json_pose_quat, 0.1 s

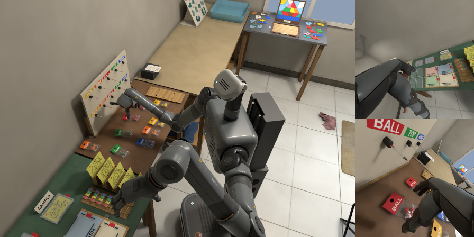R 519 -533 851, -1 -1 -100, -38 -93 2, 88, tips 16 -5 124, 28 98 125, 6 99 124, -17 99 121. L 467 386 1354, 0 0 -100, -100 0 0, 96, tips 17 13 122, 29 -106 123, 6 -107 125, -18 -107 121. Base. Camera 414 777 2098, -11 -69 -71, -99 15 1
{"right": {"position": [0.519, -0.533, 0.851], "rotation": [0.008, 0.981, -0.193, -0.002], "gripper": 0.088, "thumb": [0.016, -0.005, 0.124], "index": [0.028, 0.098, 0.125], "middle": [0.006, 0.099, 0.124], "ring": [-0.017, 0.099, 0.121]}, "left": {"position": [0.467, 0.386, 1.354], "rotation": [0.000, 0.707, -0.707, 0.000], "gripper": 0.096, "thumb": [0.017, 0.013, 0.122], "index": [0.029, -0.106, 0.123], "middle": [0.006, -0.107, 0.125], "ring": [-0.018, -0.107, 0.121]}, "base": [0.000, 0.000, 0.000]}

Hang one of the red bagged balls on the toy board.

{"right": {"position": [0.519, -0.535, 0.847], "rotation": [0.010, 0.981, -0.193, 0.000], "index": [0.028, 0.099, 0.124], "ring": [-0.017, 0.098, 0.121]}, "left": {"position": [0.467, 0.386, 1.355]}}
